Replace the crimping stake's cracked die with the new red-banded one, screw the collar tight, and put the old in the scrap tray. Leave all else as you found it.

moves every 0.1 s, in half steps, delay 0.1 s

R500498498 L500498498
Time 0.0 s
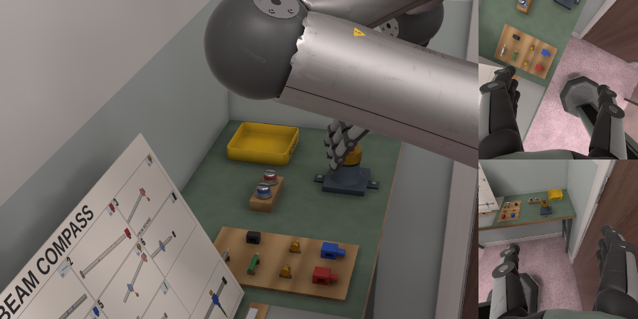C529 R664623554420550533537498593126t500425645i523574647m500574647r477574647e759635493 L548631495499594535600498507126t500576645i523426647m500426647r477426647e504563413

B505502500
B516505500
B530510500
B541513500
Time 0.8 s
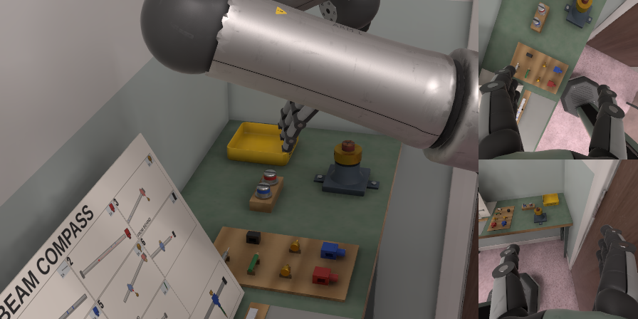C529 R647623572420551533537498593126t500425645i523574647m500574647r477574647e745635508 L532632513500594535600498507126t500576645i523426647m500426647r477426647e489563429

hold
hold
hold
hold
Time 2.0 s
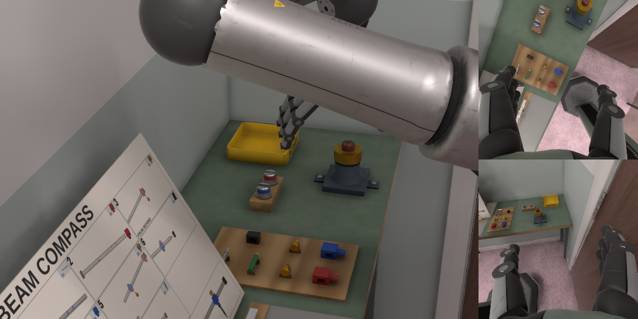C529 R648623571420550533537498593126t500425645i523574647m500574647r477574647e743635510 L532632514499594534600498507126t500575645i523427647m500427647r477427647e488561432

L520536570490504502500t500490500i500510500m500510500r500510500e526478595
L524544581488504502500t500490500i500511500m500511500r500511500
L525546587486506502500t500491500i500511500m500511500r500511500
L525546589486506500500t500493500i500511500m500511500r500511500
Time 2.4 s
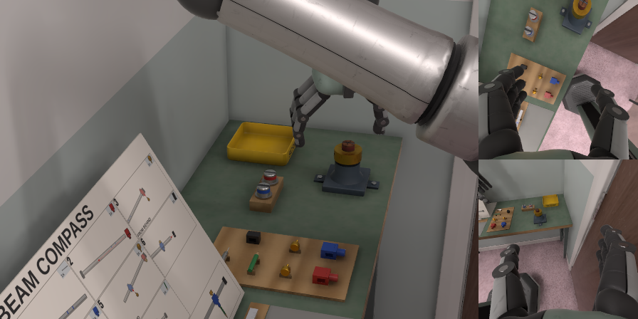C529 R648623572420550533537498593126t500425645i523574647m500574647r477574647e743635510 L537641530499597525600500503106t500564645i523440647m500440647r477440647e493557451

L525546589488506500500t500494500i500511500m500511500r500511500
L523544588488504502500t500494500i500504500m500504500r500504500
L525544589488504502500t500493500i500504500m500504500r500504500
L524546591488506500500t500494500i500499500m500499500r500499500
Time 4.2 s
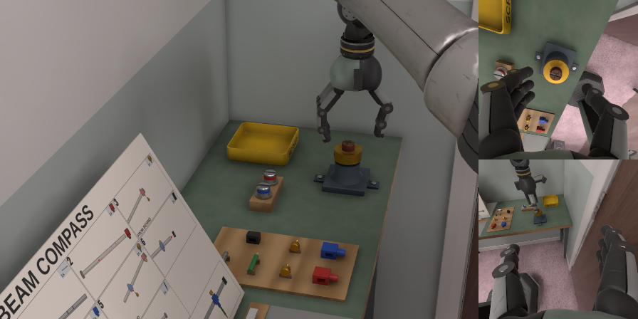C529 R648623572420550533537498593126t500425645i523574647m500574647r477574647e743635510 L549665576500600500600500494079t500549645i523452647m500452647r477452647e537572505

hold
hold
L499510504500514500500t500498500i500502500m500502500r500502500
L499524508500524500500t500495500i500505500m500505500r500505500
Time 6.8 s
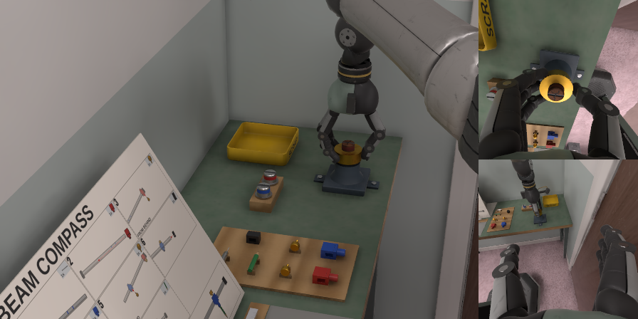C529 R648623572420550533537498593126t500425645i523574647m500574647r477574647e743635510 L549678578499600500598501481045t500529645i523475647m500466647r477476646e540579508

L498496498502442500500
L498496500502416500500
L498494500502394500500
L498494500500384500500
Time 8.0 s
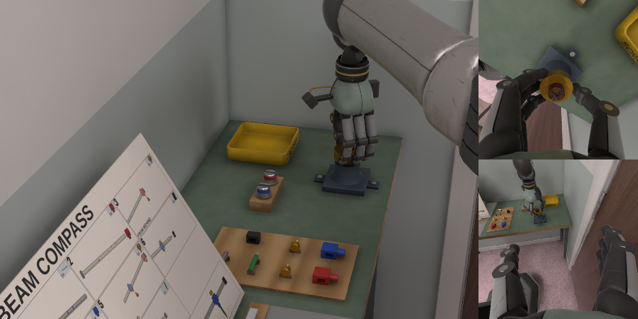C529 R648623572420550533537498593126t500425645i523574647m500574647r477574647e743635510 L548678579500600500460500591045t500529645i523475647m500466647r477477646e540585508

L499494494502386500500t500478493i500512497m500513498r500510498e504500501
L501494494500390500500t500491498i500504499m500505499r500504499e506500503
L501494492502388500500t500501500i500499500m500499500r500499500e502502498
L501496492502390500500e500500498
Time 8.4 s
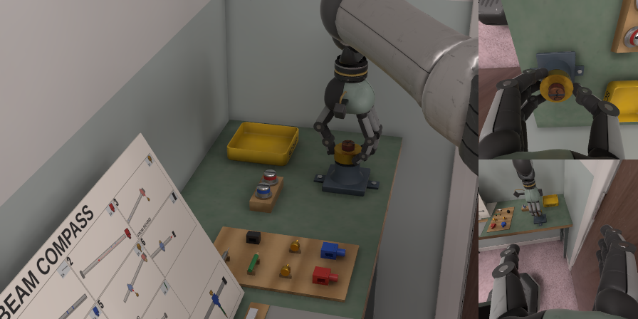C529 R648623572420550533537498593126t500425645i523574647m500574647r477574647e743636511 L547678579500600500405500530046t500530645i523475647m500466647r477476646e539586508

L501496494502390500500e504498501
L501496494500388500500
L501498494500388500500e506502503
L501500494500386500500t500497499e504494503
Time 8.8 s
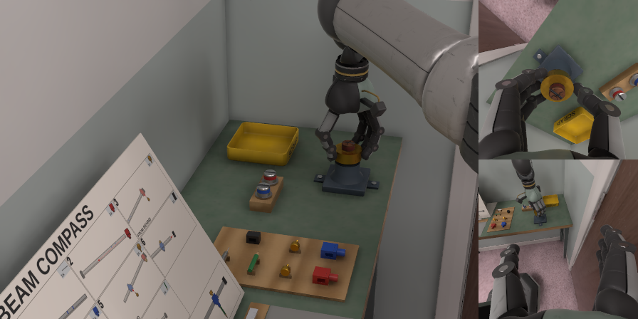C529 R648623571420550533537498593126t500425645i523574647m500574647r477574647e743635510 L548677578500600500413500451050t500532645i523474647m500465647r477475646e538586508

L501498494502388500500r500501500
L503498494502396500500t500501499i500496500m500496500r500497500e502496500
L501498494500408500500t500506499i500489500m500493500r500489500e506484503
L501498496500438500500t500507500m500493500r500487500
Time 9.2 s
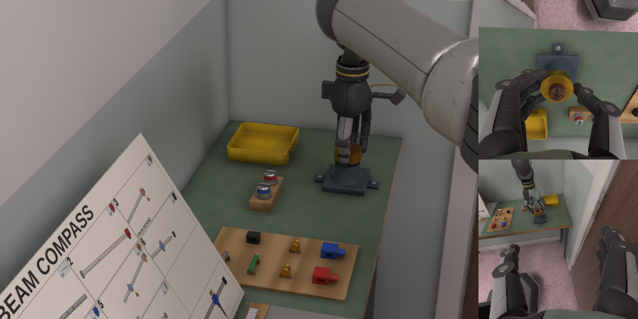C529 R648623572420550533537498593126t500425645i523574647m500574647r477574647e743635510 L548677578500600500477500403050t500532645i523474647m500464647r477474646e537585507

L500498498500468500500t500506500m500496500r500490500
Lt500503500i500497500m500499500r500496500
Lt500501500m500501500
Lm500502500r500501500
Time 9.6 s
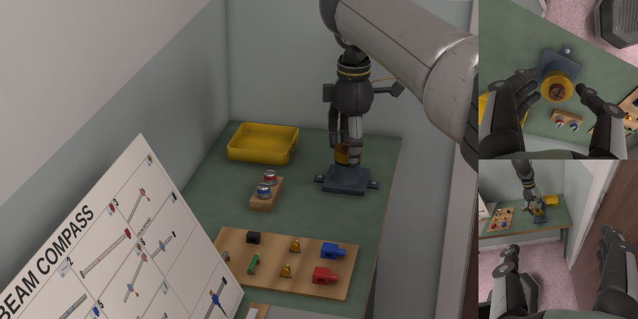C529 R648623572420550533537498593126t500425645i523574647m500574647r477574647e743635510 L548677578500600500506500400062t500538645i523464647m500458647r477463646e538584507

Lm500503500
Lm500504500
L499500494
Lm500503500
hold
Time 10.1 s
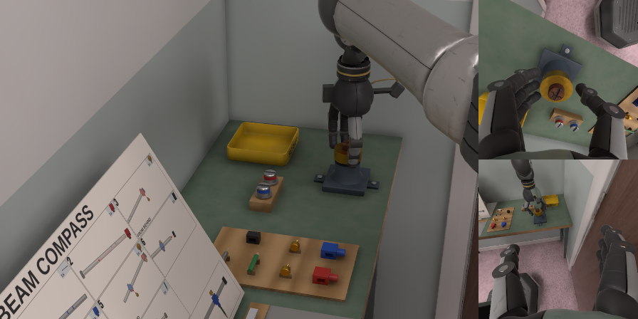C529 R648623572420550533537498593126t500425645i523574647m500574647r477574647e743635510 L548677578500600500505500400059t500538645i523464647m500462647r477463646e538584507

hold
L499498496500532500500m500502500
L499500496500566500500e508484501
L498498498500590498500m500502500
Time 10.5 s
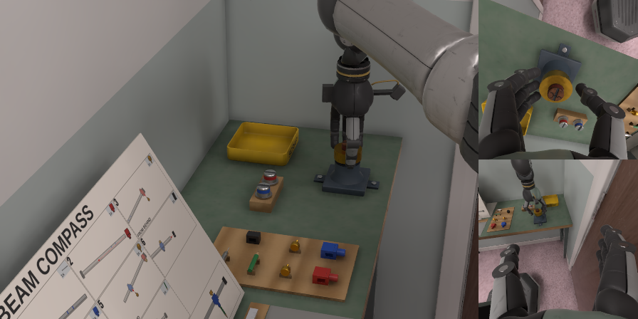C529 R648623572420550533537498593126t500425645i523574647m500574647r477574647e743635510 L548677578500600500489500401058t500538645i523464647m500462647r477463646e538584507

L496496497500604498500
L496498497500612500500
L496500497500614500500
L496498497498614500500m500501500e516490504
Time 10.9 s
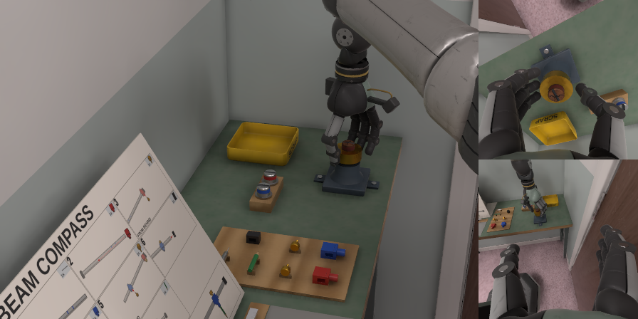C529 R648623572420550533537498593126t500425645i523574647m500574647r477574647e743635510 L548677578500600500422500437058t500538645i523464647m500463647r477463646e539579507

L498498498500612500500e510498503
L498498500500614500500e506506503
L498498500500614500500e508506503
L500498500500614500500e511510506
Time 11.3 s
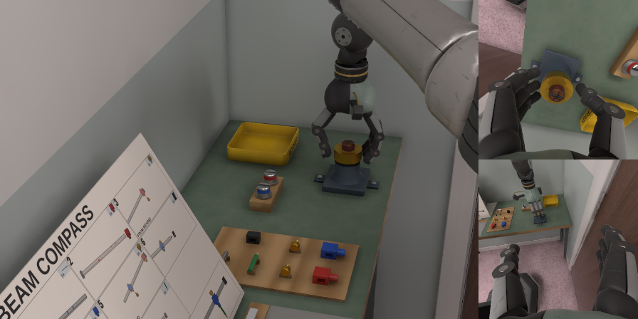C529 R648623572420550533537498593126t500425645i523574647m500574647r477574647e743635510 L548677578500600500401500516057t500538645i523464647m500463647r477463646e540577507

L500498498500614500500e511510506
L502498498500614500500e506506503
L502498498500614500500e508506503
L502498498500614500500e506506503
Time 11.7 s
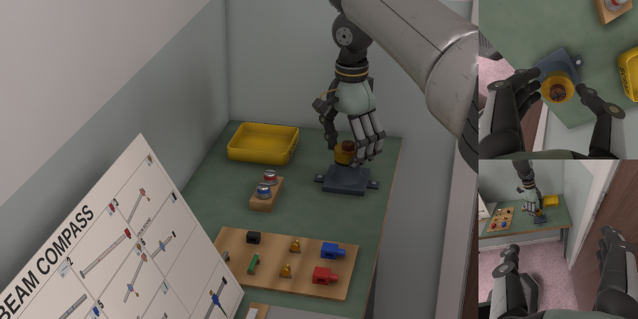C529 R648623572420550533537498593126t500425645i523574647m500574647r477574647e743635510 L548677579500600500446500584057t500538645i523464647m500463647r477463646e540578508

L503498496498614500500e506506503
L501498496498612500500e506506503
L501498496500614500500e508504503
L501500496500614500500e506504503
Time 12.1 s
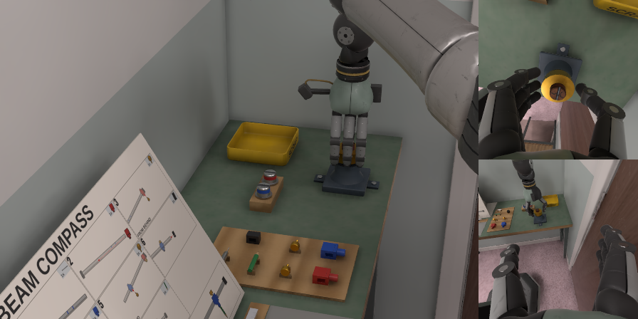C529 R648623572420550533537498593126t500425645i523574647m500574647r477574647e743635510 L548677579500600500528500596057t500538645i523464647m500463647r477463646e541578508

L501500494500614500500e506504503
L501498494498614498500e502500500
L501498494498610498500t500498500i500502500m500502500r500502500e502500500
L501498496500598500500t500495500i500505500m500505500r500505500
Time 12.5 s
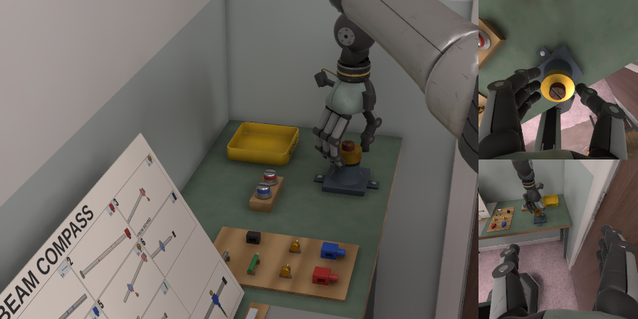C529 R648623572420550533537498593126t500425645i523574647m500574647r477574647e743635510 L549677578500600500590500544057t500538645i523464647m500463647r477463646e541578508

L499498496500578500500m500505500
L499498496500544500500t500495500i500505500m500501500r500505500
Lt500495500i500504500r500505500
Lt500491498i500504499m500506498r500504499
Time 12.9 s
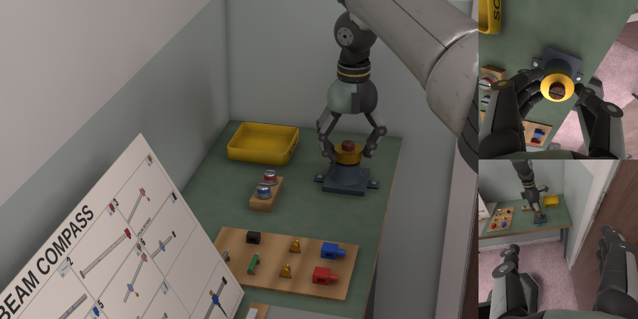C529 R648623572420550533537498593126t500425645i523574647m500574647r477574647e743635510 L549677578500600500600500497052t500534645i523469647m500465647r477468647e541575507

L498498498500494500500t500482495i500508498m500513497r500508498
L498498498500468500500t500475492i500512497m500517496r500511497
L498496498502436500500t500477493i500510498r500508498
L498496500502408500500t500477493i500512497m500519496r500507499
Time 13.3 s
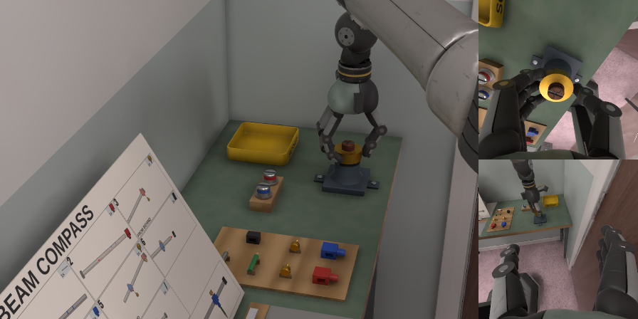C529 R648623572420550533537498593126t500425645i523574647m500574647r477574647e743635510 L549678578500600500599500513049t500531644i523472646m500465646r477476645e541576508

L496496499502390500500t500480494i500511498m500518497r500504500
L496496499502384500500t500482495i500510498m500517497r500502500
L496496499502380500500t500483496i500508499m500516498
L494496499500380500500t500484496m500515497r500501500
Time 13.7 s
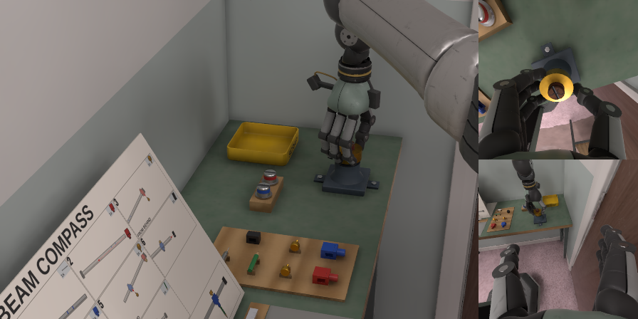C529 R648623572420550533537498593126t500425645i523574647m500574647r477574647e743635510 L549677579500600500559500581049t500531644i523472646m500465647r477476645e540581508

L494496497500382500500t500485497i500507499m500514498
L495496495502384500500t500486497r500500501e502510500
Re502498500 L495496495502388500500t500487497i500506498m500513498r500499500
L495496493502388500500t500487497i500505499m500512498e502504498
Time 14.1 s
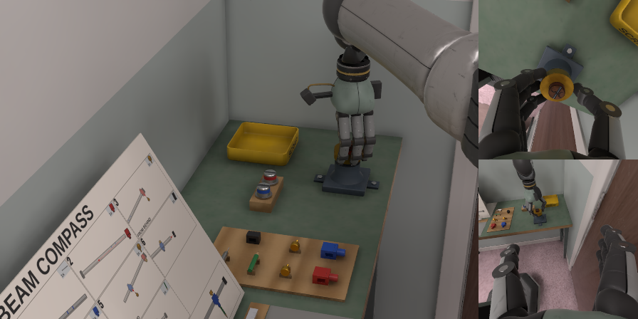C529 R648622572420550533537498593126t500425645i523574647m500574647r477574647e743635510 L548677579500600500475500597049t500532645i523473647m500465647r477476646e539586508

Re503502507 L495496493500388500500t500488497i500504499r500499500e504496501
L497498491500388500500m500511498e504496501
L497496491500388500500e504502501
L497496491500388500500t500487497e506504501
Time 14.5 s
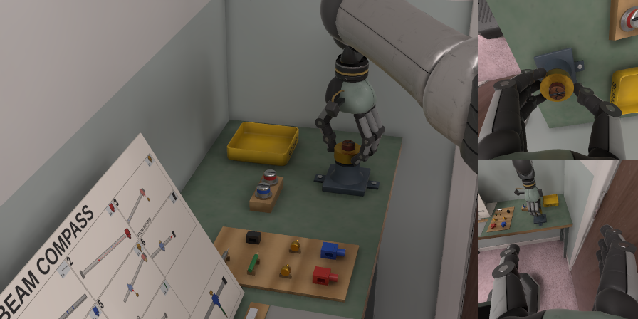C529 R648623572420550533537498593126t500425645i523574647m500574647r477574647e743636510 L548677579500600500412500547049t500532645i523473646m500466647r477475646e539586508

L500496490500386500500e500504502
L502496490500388500500e502502502
L502498490500388500500e502500502
L503498490500386500500e502500502
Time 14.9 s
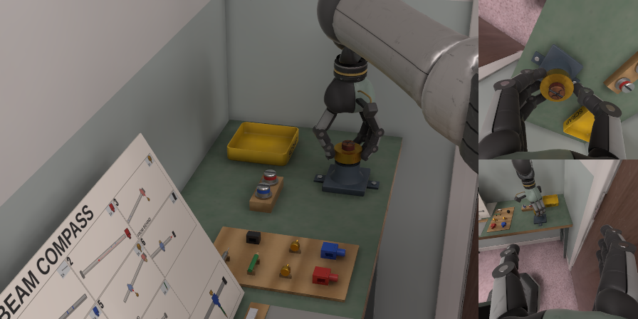C529 R648623572420550533537498593126t500425645i523574647m500574647r477574647e743635510 L547677579500600500406500465049t500532645i523473646m500465647r477475646e538586507

L503496490500388500500e502502502
L505496491500390500500e506502501
L505498493500388500500e506498503
L507498493500394500500t500493498i500503499m500508499e510496503
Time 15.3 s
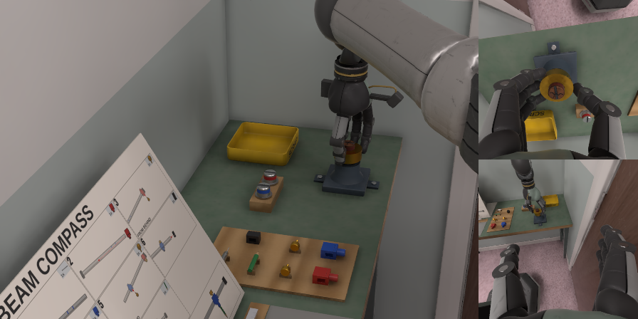C529 R648623572420550533537498593126t500425645i523574647m500574647r477574647e743635510 L547677578500600500463500407049t500532645i523472646m500465647r477474646e537586507

L507496495500406500500t500499500i500501500m500501500e514488504
L505498495500430500500t500501500i500499500m500499500r500499500
L505498497500464500500
L501498496t500501500i500498500m500499500r500499500
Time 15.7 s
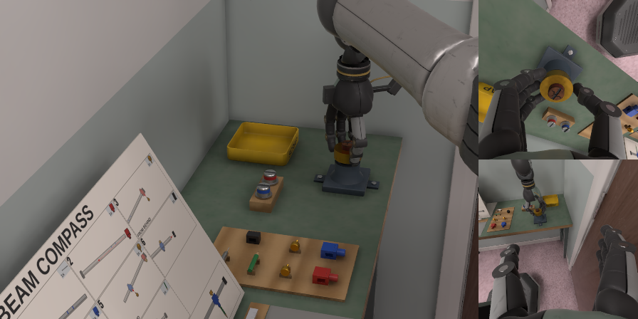C529 R648623572420550533537498593126t500425645i523574647m500574647r477574647e743636510 L548677578500600500523500403051t500532645i523472646m500464647r477473646e538584507

Lt500502500i500498500m500499500
Lt500505500i500495500m500496500r500496500
Lt500505500i500493500m500496500r500491500
L499498496500512500500r500490500
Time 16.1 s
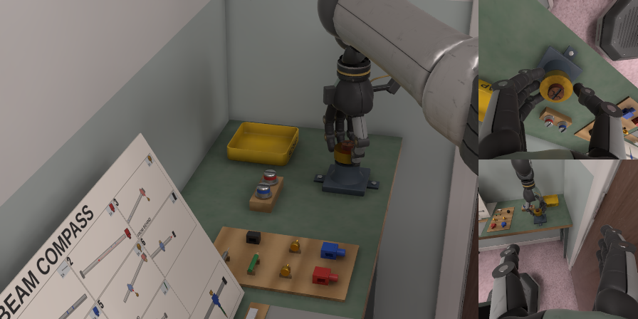C529 R648623572420550533537498593126t500425645i523574647m500574647r477574647e743635510 L548677578500600500525500403055t500535645i523469646m500462647r477471646e538585507

L499498496500540500500m500500499r500494500
L499498496500570500500e504480501
L497498495500594500500m500502499
L494498497500606500500m500502500
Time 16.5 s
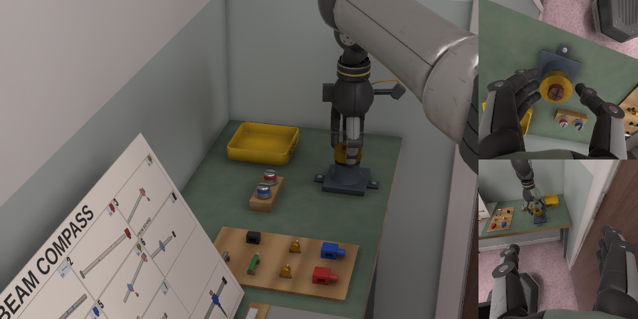C529 R648623572420550533537498593126t500425645i523574647m500574647r477574647e743635510 L548677578500600500488500401059t500537645i523464646m500461646r477463646e538582507

L496500497498612498500m500502500
L496498497498614498500
L498498500500614500500
L498498498500616500500e512496504
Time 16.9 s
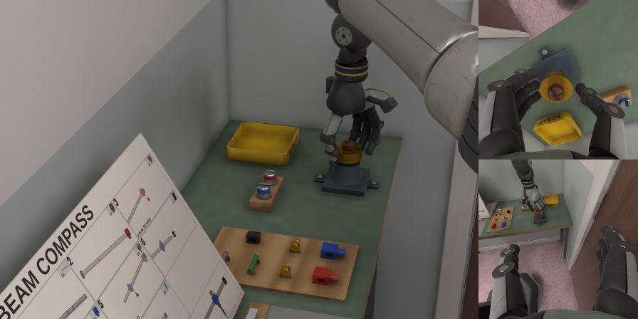C529 R648623572420550533537498593126t500425645i523574647m500574647r477574647e743635510 L548677578500600500418500442058t500538645i523464646m500462646r477463646e539578507

L498498498500614500500e506504503
L498498500500612500500e504508503
L498498500500614500500e506508503
L500498500498614500500e511512506
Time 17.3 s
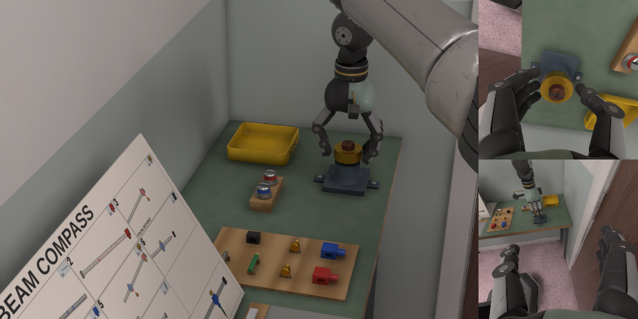C529 R648623572420550533537498593126t500425645i523574647m500574647r477574647e743635510 L548677578500600500403500523057t500538645i523464646m500463646r477463646e540577507

L500498498498612500500e511510506
L502498498500614500500e504508503
L502500498500616500500e506506503
L503500496500612500500e506508503
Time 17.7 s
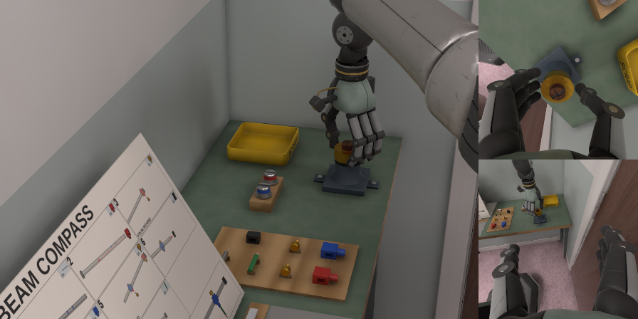C529 R648623572420550533537498593126t500425645i523574647m500574647r477574647e743635510 L548677579500600500453500588057t500538645i523464646m500463646r477463646e541578508

L503498496498614498500e506506503
L501498496498614498500e506504503
L501498496500616500500e508502503
L503498494500616500500e506506503
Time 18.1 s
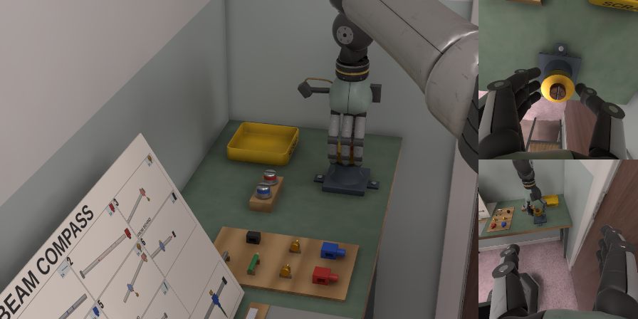C529 R648623572420550533537498593126t500425645i523574647m500574647r477574647e743635510 L548677579500600500534500594057t500538645i523464646m500463646r477463646e541578508

L503498494500614500500e500502500
L499498496500606500500t500497500i500503500m500502500r500502500e502500500
L499498496500594500500t500495500i500505500m500505500r500505500
L499498496500570500500e504496501
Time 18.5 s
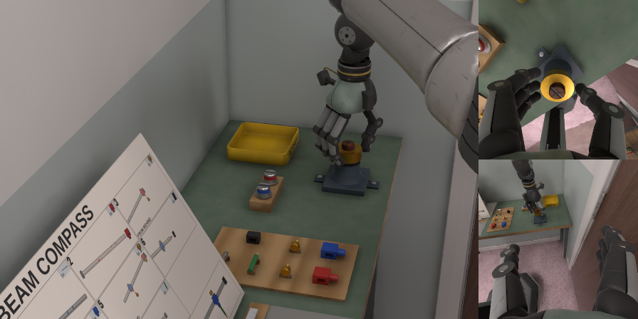C529 R648623572420550533537498593126t500425645i523574647m500574647r477574647e743635510 L549677578500600500592500540056t500537645i523465646m500464646r477464646e540578507

L501498496500536500500t500495500i500505500m500505500r500505500
Lt500496500i500504500m500499500r500504500
Li500501500m500502500r500501500
L498498498500488498500t500487497i500505499m500508499r500505499
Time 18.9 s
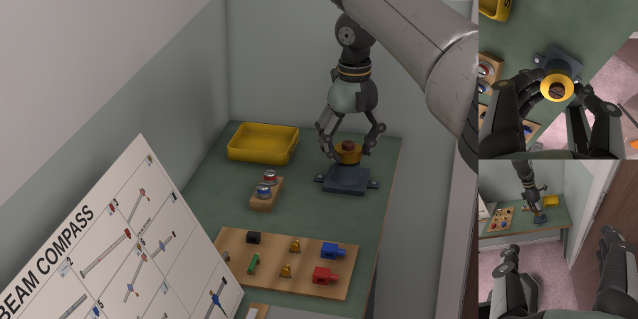C529 R648623572420550533537498593126t500425645i523574647m500574647r477574647e743635510 L549677578499600500598501517050t500533645i523470646m500465646r477469646e541577507

L498498498500458500500t500478494i500510498m500514498r500509498
L498498498500426500500t500478493m500515498r500510498
L498498500502402500500i500509498m500516497r500508498
L496498497502388500500t500483495m500514498r500504500
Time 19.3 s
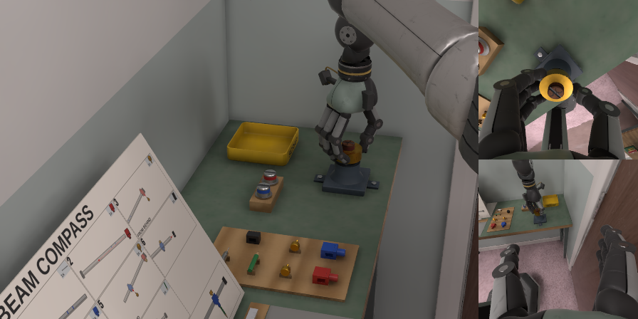C529 R648623572420550533537498593126t500425645i523574647m500574647r477574647e743635510 L549677579500600500585500553046t500529644i523473646m500465647r477476645e541579508

L496498497502382500500t500487497i500507499m500512499r500501501
L496496497500382500500t500489498i500505500m500510499r500500501
L496498497500380500500t500491498i500504500m500509499r500499501e507520505
L497498495502382500500t500492498i500502499m500508499r500498500e500506502
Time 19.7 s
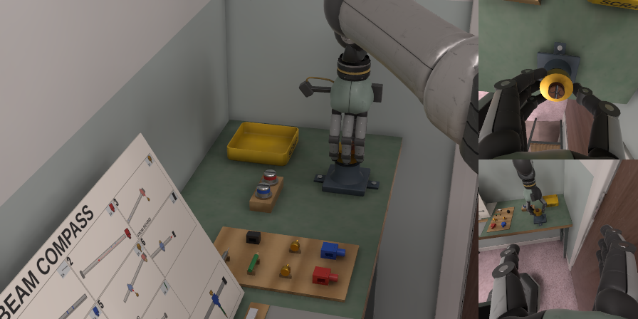C529 R648623572420550533537498593126t500425645i523574647m500574647r477574647e743635510 L549677579500600499514501599047t500530645i523473646m500466647r477476646e540585508

L497498493502386500500t500494498i500501499m500507499r500497500e500502500
L497498493502388500500t500495499i500500499m500506499
L497498493502388500500m500507499e502508500
L497498493500386500500t500491498i500501500m500508499r500501500
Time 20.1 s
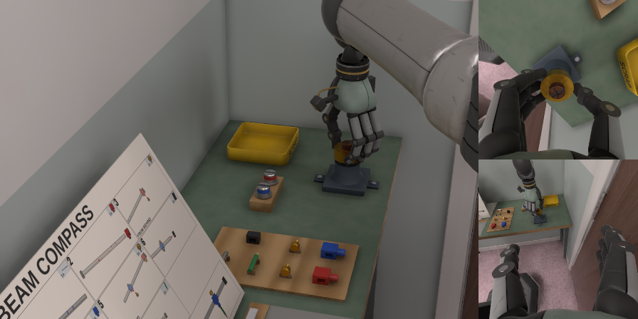C529 R648623572420550533537498593126t500425645i523574647m500574647r477574647e743635510 L548677579500600500434500575048t500532645i523473646m500466647r477473646e539586508

L499498494500390500500t500489498i500503500m500509499r500503500e503500505
L501498494502388500500e500492500
L501498494502388500500i500503500
L501498494502388500500t500492498i500501500m500507499r500500499e500508502
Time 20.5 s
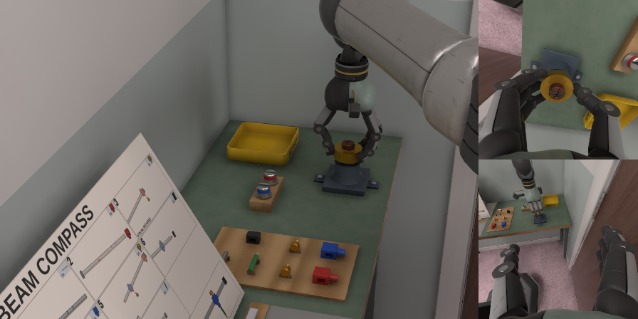C529 R648623572420550533537498593126t500425645i523574647m500574647r477574647e743635510 L548677578500600500400500501047t500531645i523474646m500466647r477474646e538585508

L501498494500388498500t500493499r500499500e506500501
L503498494500386500500t500495499i500499500m500506499e506500503
Re502498502 L503498494502386500500e504502501
L503498494502386500500m500507499r500499500e500500500
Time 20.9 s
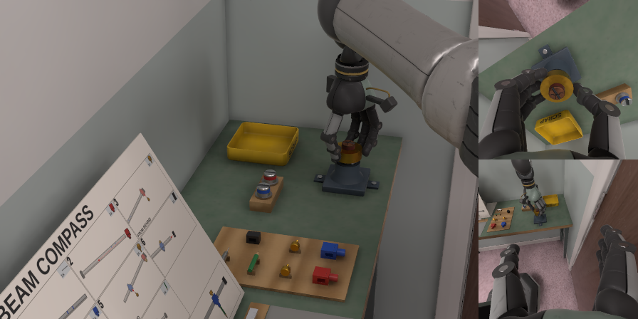C529 R648623572420550533537498593126t500425645i523574647m500574647r477574647e743636511 L548677578500600500432500427047t500531645i523474646m500466647r477473646e538586507

L503500494500386498500e504496503
L503498494500386500500i500501500e505500505
L503498496500396500500t500498500m500504500r500501500e510498503
L503500496500410500500t500501500i500501500m500501500r500501500e510488503
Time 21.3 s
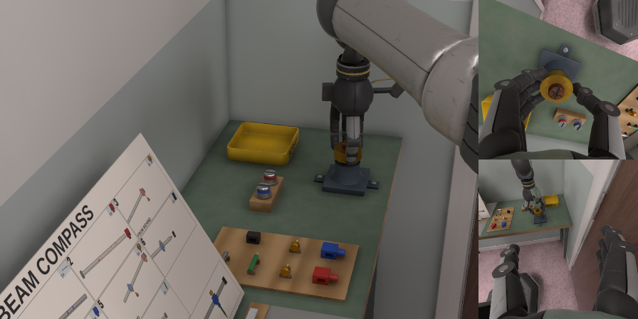C529 R648623572420550533537498593126t500425645i523574647m500574647r477574647e743635510 L548677578500600500509500400048t500531645i523474646m500466647r477472646e538585507

L501498496502440500500i500499500m500499500r500501500
L499498496502474500500t500501500i500498500r500499500
Lt500502500i500497500r500499500
Lt500503500i500497500m500499500r500498500
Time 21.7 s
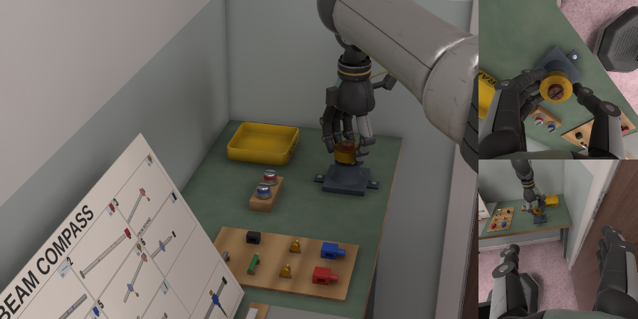C529 R648623572420550533537498593126t500425645i523574647m500574647r477574647e743635510 L549677578500600500543500410050t500532645i523473646m500464647r477472646e537583507

L499498496500500500500t500506500i500494500m500495500r500494500
Li500492500m500494499r500493500
L499498496500520500500m500496500r500494500
L498498498500550500500m500500499
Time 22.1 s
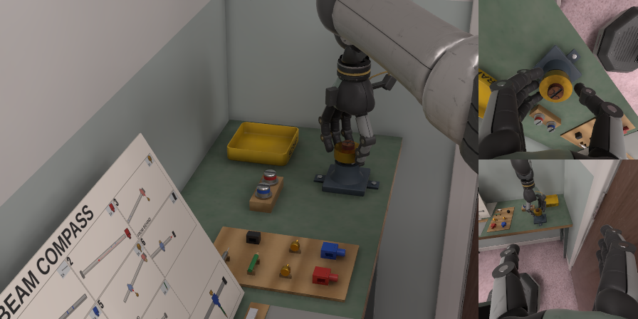C529 R648623572420550533537498593126t500425645i523574647m500574647r477574647e743635510 L549677578500600500542500409059t500536645i523467646m500460647r477466646e537584507

L498498498500578500500m500502500
L497498495498598500500m500503500
L497498495498610500500m500503500e514474502
L496498497500614500500m500503500
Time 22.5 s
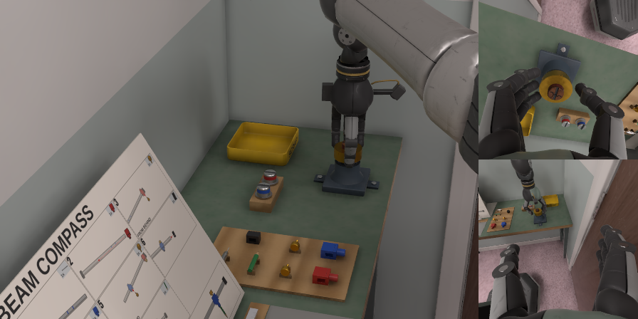C529 R648623572420550533537498593126t500425645i523574647m500574647r477574647e743635510 L548677578500600500481500402059t500538645i523464646m500461646r477464646e538581507

L497498495500612500500
L496498497500612500500e510498503
L496498499498614500500e506508503
L498500498498614498500e506506503
